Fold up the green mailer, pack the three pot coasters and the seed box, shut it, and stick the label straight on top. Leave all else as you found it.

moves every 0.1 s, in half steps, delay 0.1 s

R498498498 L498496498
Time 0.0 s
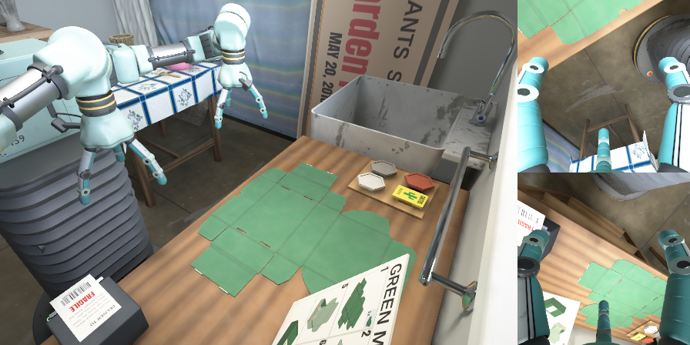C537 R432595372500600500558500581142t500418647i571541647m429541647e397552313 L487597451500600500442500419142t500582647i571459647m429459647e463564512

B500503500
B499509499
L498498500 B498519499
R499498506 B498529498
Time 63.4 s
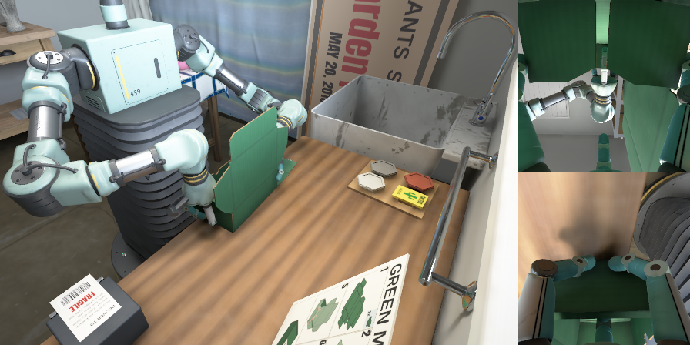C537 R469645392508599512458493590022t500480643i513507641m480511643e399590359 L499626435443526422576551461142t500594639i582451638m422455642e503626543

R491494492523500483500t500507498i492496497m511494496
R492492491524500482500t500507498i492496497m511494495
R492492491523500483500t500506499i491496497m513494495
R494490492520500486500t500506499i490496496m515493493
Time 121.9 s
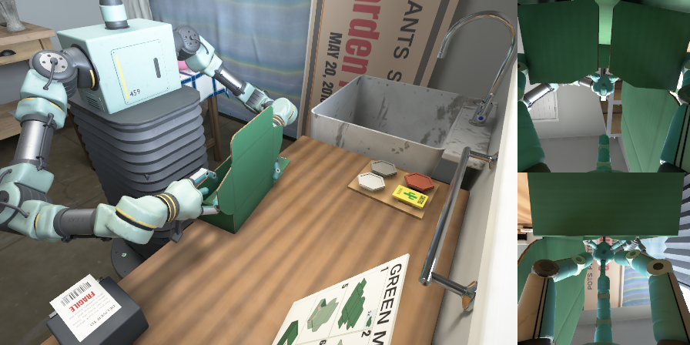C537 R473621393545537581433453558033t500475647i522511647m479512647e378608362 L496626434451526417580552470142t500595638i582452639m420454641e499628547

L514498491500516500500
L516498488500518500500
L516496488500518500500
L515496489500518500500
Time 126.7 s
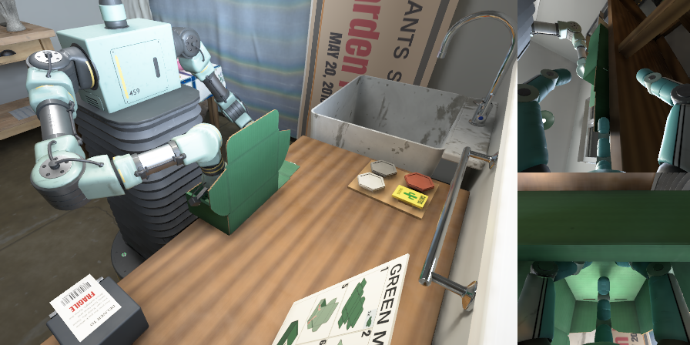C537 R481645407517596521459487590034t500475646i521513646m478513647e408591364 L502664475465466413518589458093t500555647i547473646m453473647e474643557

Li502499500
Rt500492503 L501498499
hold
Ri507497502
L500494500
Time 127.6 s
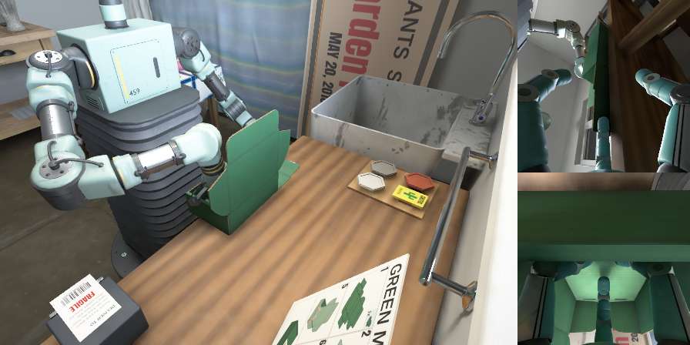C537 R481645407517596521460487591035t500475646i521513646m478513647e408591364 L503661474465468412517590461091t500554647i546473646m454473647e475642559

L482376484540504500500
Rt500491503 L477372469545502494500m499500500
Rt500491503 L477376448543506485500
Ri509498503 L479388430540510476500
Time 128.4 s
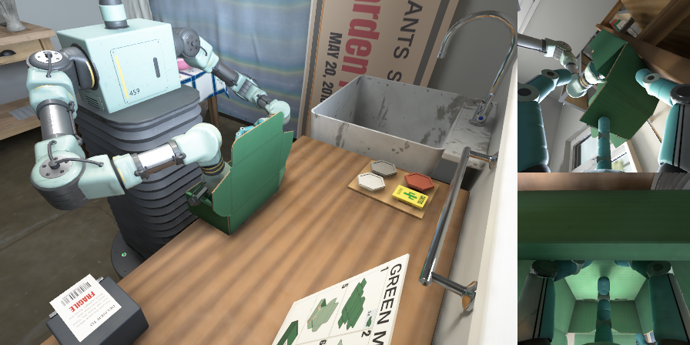C537 R481645407517596521460487591035t500475646i521512646m478513647e408591364 L498630460455510411531595494091t500554647i546473646m454474646e488625574

Ri510498503 L502478432505544459500
L496486441501550472500
L494492452499552480500
L496496459496552480500
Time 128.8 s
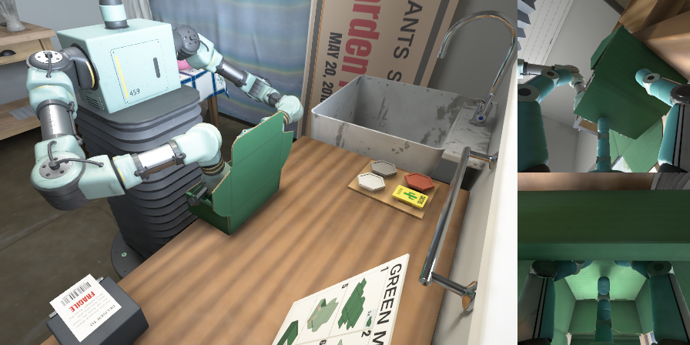C537 R481645407517596521460487591035t500475646i521513646m478513647e408591364 L498628450439522424548587487092t500554647i546473646m453473646e502620560

L504500466491544474500
Ri511499503 L511504472485536463500
L516508476480524456500
L519512479477516450500
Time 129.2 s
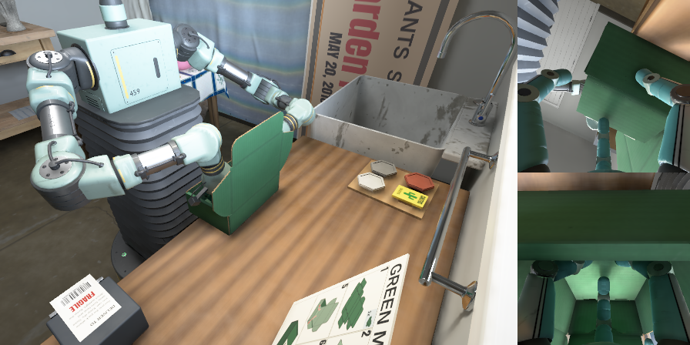C537 R481645407517596521460487591035t500475646i521513646m478513647e408591364 L498628446427528438555578471092t500554647i546473646m453473646e509617546

L520514478476506449500
Rt500491502 L520518475476498449500t500496500i497502500m504502500
Ri512499503 L515520474483490456500t500492500i489506500m511508500
L510522474493484462500t500482498i477513496m524515497
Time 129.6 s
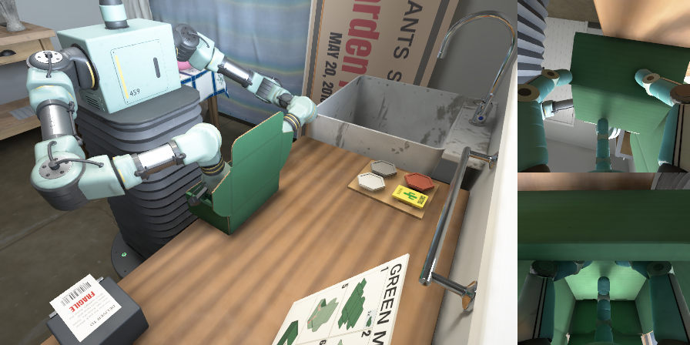C537 R481645407517596521460487591035t500475646i521512646m478513647e408591364 L501630443433538436571558460090t500552647i545474646m453471646e511614543

Rt500492503 L507524477502482470500t500472494i466520489m536522490e493508505
L503522479508484475500t500469491i465520485m538523485
L500522484513490479500t500508502i512493504m492497503
Ri513500504 L496524489519494482500t500515505i520488509m484493507
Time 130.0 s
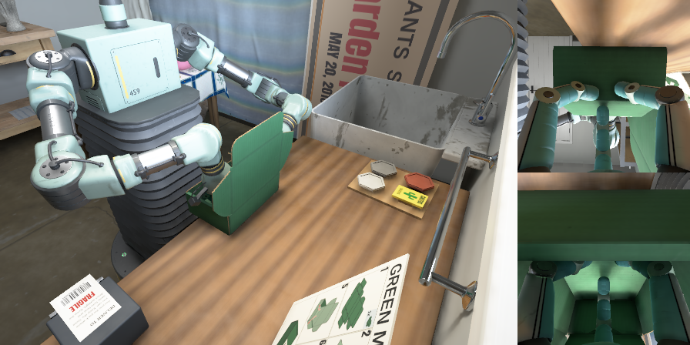C537 R481645407517596521460487591035t500474646i522512646m478513647e408591364 L503633440444546431582546465027t500524641i514492638m479487641e511615545

Rt500493503 L495528490527496479500t500522506i524486509m477489508
L491524486537498474500t500505501m487494503
L489522488543500469500t500500501i506496501m493498501
L489518488549500466500t500496500i499500501m497499500
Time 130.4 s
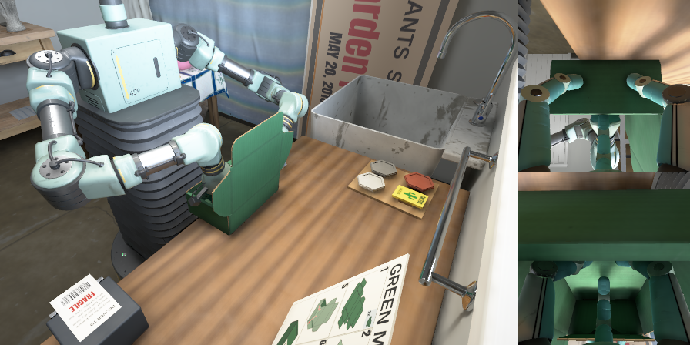C537 R481645407517596521460487591035t500475646i522513646m478513647e408591364 L503637438453562437588539473070t500542647i535480647m459476648e513613543

L491516489550500464500t500497499i496502499m503502499
Ri514500504 L492514491550500464500t500495498i491505498m510505498
L494514492549498463500t500495499i491505498m511505498
Rt500493503 L495512493549498463500i493504499m510505499
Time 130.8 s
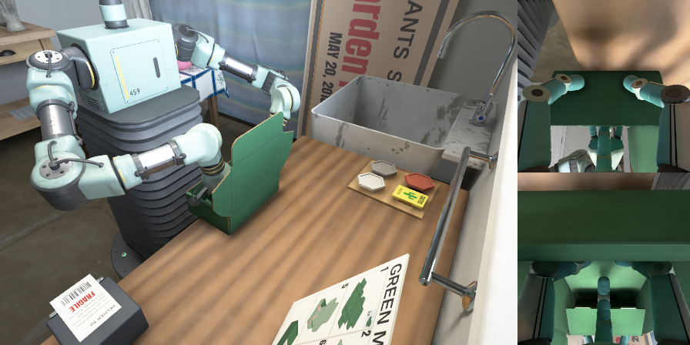C537 R481645407517596521460487591035t500475646i522513646m478513647e408591364 L502640437465582455594529481063t500536646i531483646m460478646e518605534

L495514493549498463500i495502499
L497514495547500465500t500496500i494503499m508504500
Ri515500504 L498514496545500468500t500495499i494503499m508504499
L500512497539500471500t500494499i493503499m509505499
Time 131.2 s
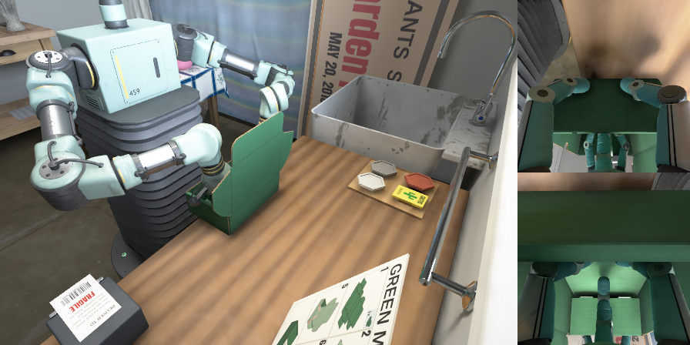C537 R481645407517596521460487591035t500475646i522513646m478513647e408591364 L502642437480594473598517486053t500533646i526486645m465480646e522596522

L501506501523498483500t500493499i492504498m510506498
L504500504504500496500t500493499i492504498m510506498
L506498508489498509500t500493498i491505497m510506497
Ri516500504 L506496508480500514500t500493498i491505497m511506497
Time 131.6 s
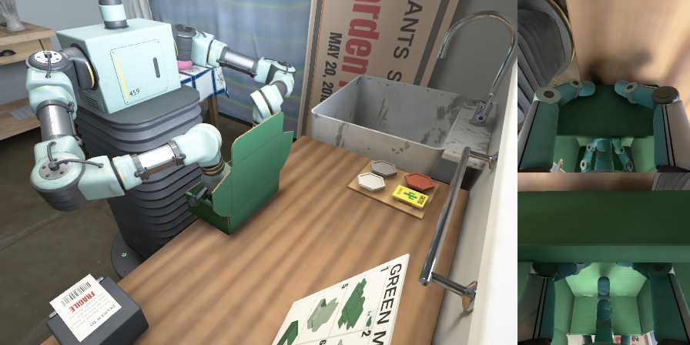C537 R481645407517596521460487591035t500475646i521513646m478513647e408591364 L502644437490599487599508488034t500524644i518490644m474485645e522590513

L506494508476500518500t500493499i491505497m511507497
L506492508476500518500t500494499i491504497m513507496
L506490508478500515500t500494498i490504496m515508494
L506488505482500514500t500493498i489504496m517510493
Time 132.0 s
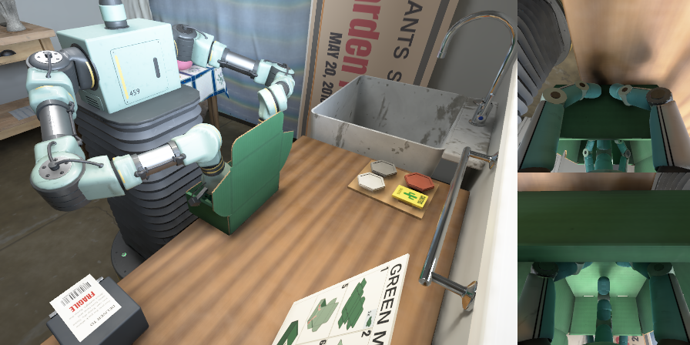C537 R481645407517596521460487591035t500475646i522513646m478513647e408591364 L503644438483596478598514487024t500517643i513495642m475486646e522594520

Ri517499504 L504488504485500511500t500493498i489503495m519510492
L504486504486500509500t500493498i489503495m520511491
L503484503486500509500t500492497i488503495m522513490
Rt500492503 L503484503488500508500t500491496i488503494m524514488
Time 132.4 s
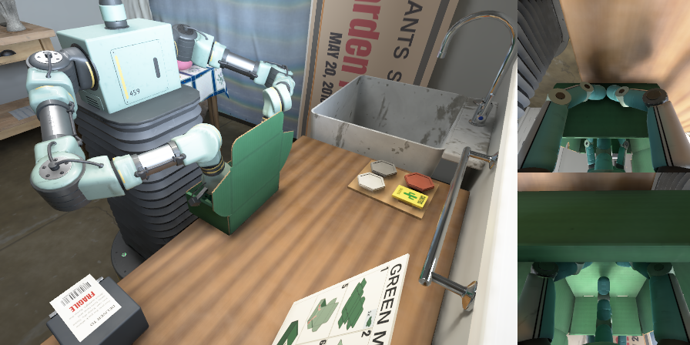C537 R481645407517596521460487591035t500475646i522513646m478513647e408591364 L503643439477593470597520485017t500512642i508500640m475486647e521597525

L501484501489500506500t500491495i488503493m525514487
Ri518499504 L503486500t500490495i487503493m526515486
Lt500490495i487503493m527515485
Lt500490495i487503493m527516485
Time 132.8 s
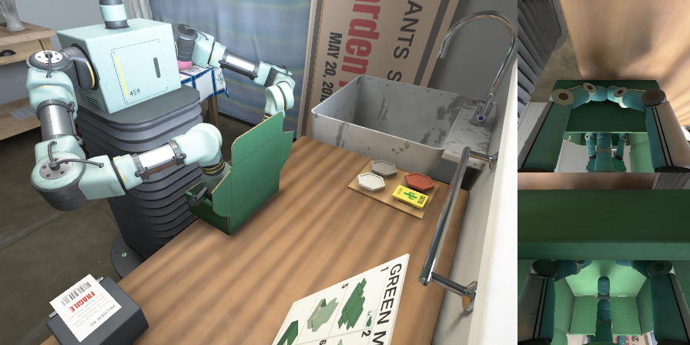C537 R481645407517596521460487591035t500475647i522513646m478513647e408591364 L503642439474591466596522485014t500511642i506501640m476486647e521598528

Rt500493502 Lt500489494i486503492m528516484
Lt500488494i485504491m529517483
Lt500487493i484504490m530517482
Ri517500504 L500492500497500503500t500487492i484505489m531518480
L499492501493500505500t500486492i483505488
L499490501492500506500t500485491i482506487m532519479
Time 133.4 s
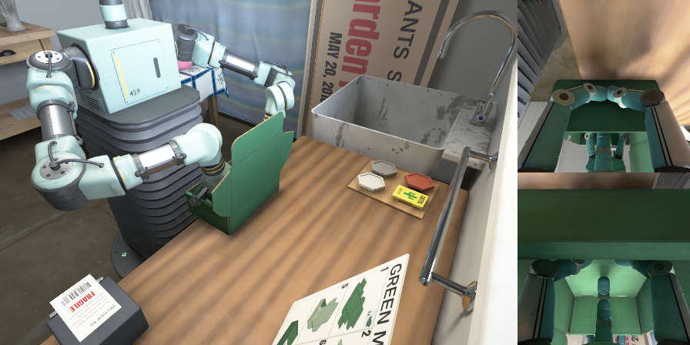C537 R481645407517596521460487591035t500475646i522513646m478513647e408591364 L503642439474590466596522485013t500511642i506502640m476486647e521598528

L499488501491500508500i481506486m533520477
L500486500492502506500t500484490m534520477
L500484500492502506500t500483489i480507485m533519476
L500486500t500481488i477509483m532518476
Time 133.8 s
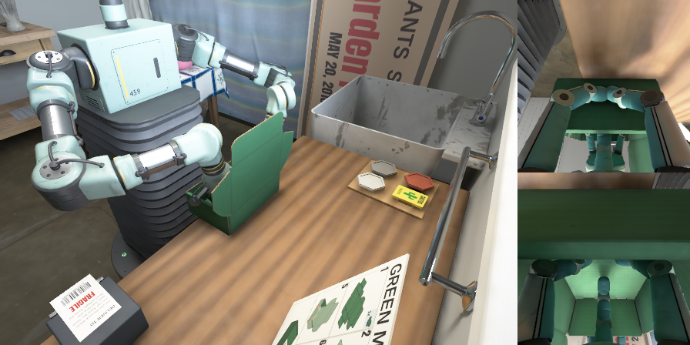C537 R481645407517596521460487591035t500475646i522513646m478513647e408591364 L503641439472588463596524484006t500510642i505501640m484491645e520600530

L500488500495500503500t500480488i477509482
Rt500494502 Lt500479487i476510481m531517475
Li475510480m532518474
Ri518501504 Lt500479486m532518473
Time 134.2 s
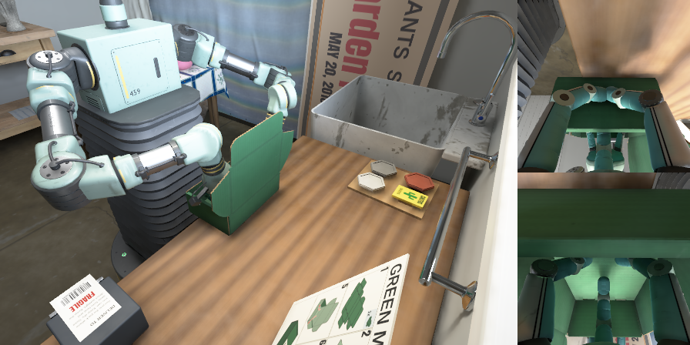C537 R481645407517596521460487591035t500474646i522513646m478513647e408591364 L503640439471587461596525484005t500509642i505501640m484491646e520600531

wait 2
L497496500501502499500t500484490i480508486m527515479
L497500500505502497500t500489494i486504492m520511486
L497504497509502492500t500493497i490502496m516509490
L497508497511500491500t500495498i493500498m512507492
L497512497514500491500t500497499i495499499m510506494
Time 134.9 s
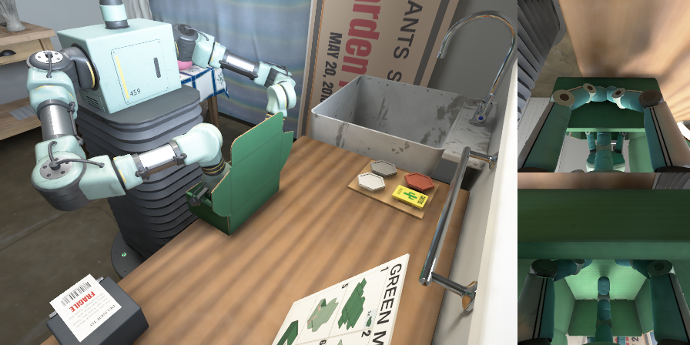C537 R481645407517596521460487591035t500475646i522513646m478513647e408591364 L503641439472589463596523484006t500509643i505501640m484491646e521599530

Ri518501505 L497516497514500491500t500497499i496498500m508505495
L497518497514500491500t500498499i497498500m507504496
Rt500495502 L497522497514500491500i498497500m506503496
L497524497514500491500t500499499i498497500m505503497
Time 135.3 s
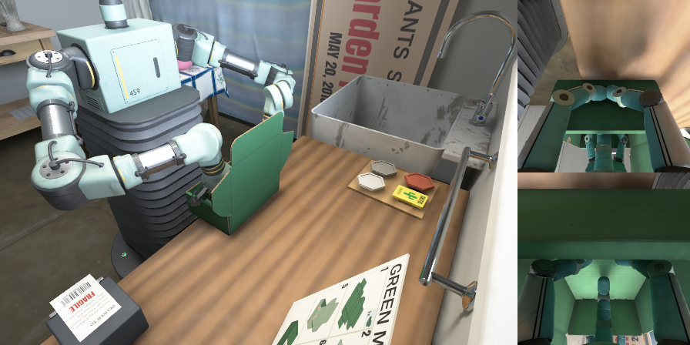C537 R481645407517596521460487591035t500474646i522512646m478513647e408591364 L503641439477592468597520485007t500511644i506500641m484491645e521597526

Ri518502505 L497522497514500491500t500497499i497498500m506503497
L496516499512500492500m506503498
Lt500498500i497498501
Ri519502504 Lm505503498
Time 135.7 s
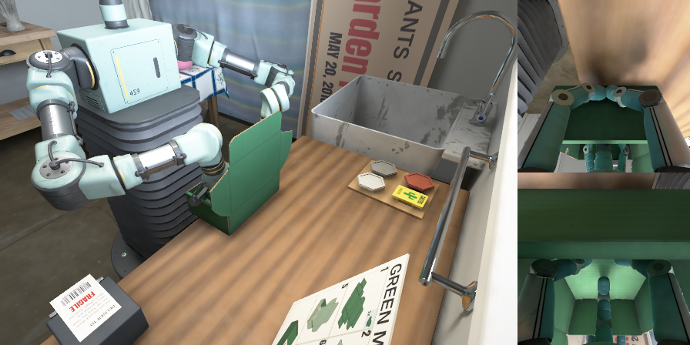C537 R481645407517596521460487591035t500474646i522512647m478513647e408591364 L503644438482595475598515486008t500510644i507500642m484491644e522596522

L497508500
Ri519503504
Lt500497499
Rt500496502
R494524500
R494518500 L497504500t500495497i493500497m509505496
R494492500 L499498499504500498500t500486492i482507489m520511489
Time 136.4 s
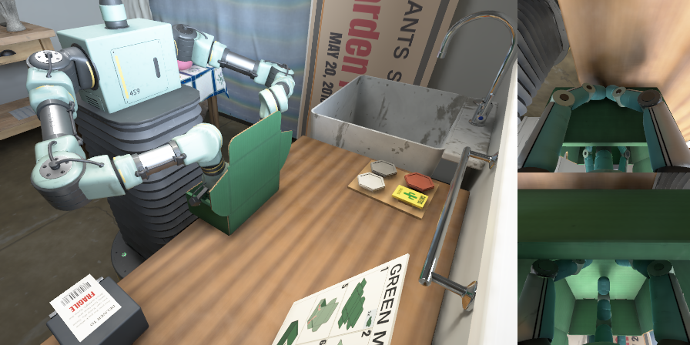C537 R481645407517596521460487591035t500475647i522513646m478513647e408591364 L503645438483596477598514487007t500511645i507500643m485491644e522595521

R494456500 L500492497505500497500t500477484i472513477m531518477
R494414500 L500490497507500495500t500476483i471513474m532518474
R493378499t500499500i514504502m499501500 L500490497t500476483i471513474
R484374497500502500500t500501499i494501499 Lm531518475
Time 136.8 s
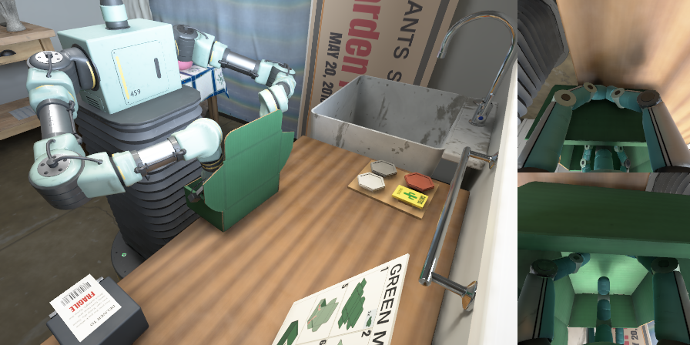C537 R481641407516596522460486590047t500471648i537514650m478513647e409589363 L504644438484596479598514487004t500509644i506501642m487492644e522594520

R474394493497504503500t500499498i488500497m497502500
R467426486496508504500i488499496 L497492503m529518476
R463450481493510507500t500497499i494500497m497502500 L501488499
R459468477493512507500t500497500i499501499m497502500 L512488489499502501500
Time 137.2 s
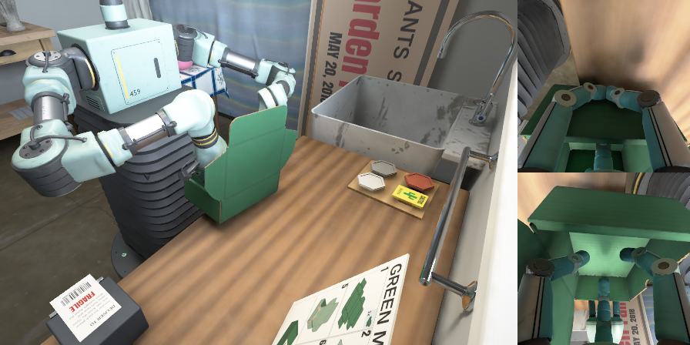C537 R478624405516597520462487592045t500470646i528515647m475515647e408579361 L503643438485597480598513487004t500509644i506501642m488492643e522593519

R455476476492514509500t500496500i502502500m496502500 L527490479
R453482474492514509500t500496500i503502500m496502500 L540494466
R453484474492516509500t500496500i503502500m496502500 L553496459500502500500i470512474
R452484473492514509500t500496500i504502500m496502500 L557496454500504500500
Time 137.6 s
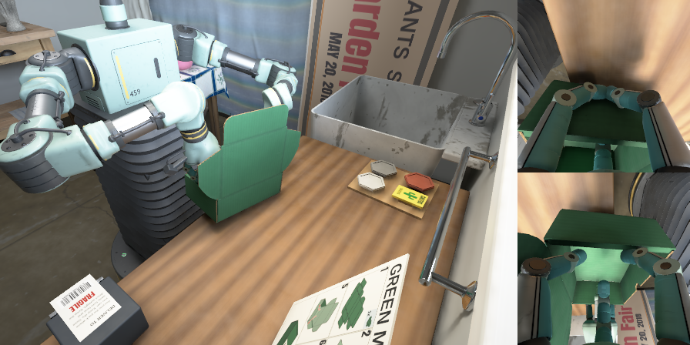C537 R472620401513598515469489594052t500466646i529517647m471517647e404574358 L507642435484597480598513486004t500509644i507502642m489491643e523592517

R449484473492516509500t500497500i508501500 L564498452499506499500
R446482471492514509500t500495500i517501502m496502500 L570500455499506499500m528522475
R446480471492514509500t500497500i516500502m498501500 L570500455499508499500m528521475
R450482475492514509500t500495500i508503500m495503500 L564496449499512499500
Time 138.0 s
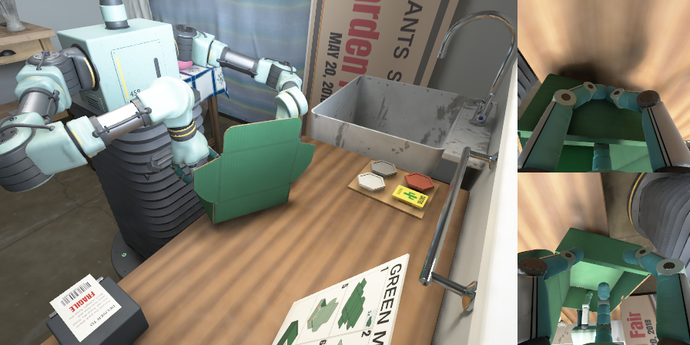C537 R466619397511599511476491597059t500462646i531519646m467519647e399571356 L515642428483597481598513484003t500508644i507502642m491489643e522589510

R452484476492514509500i503502500 L561498450500514500500
R452484476492514509500t500495500i503503500m495503500 L562498448500518500500
R453484474492514509500t500496500m496502500 L559498451500518500500
R452484473492516509500t500495500i504503500m495503500 L550502459499516499500
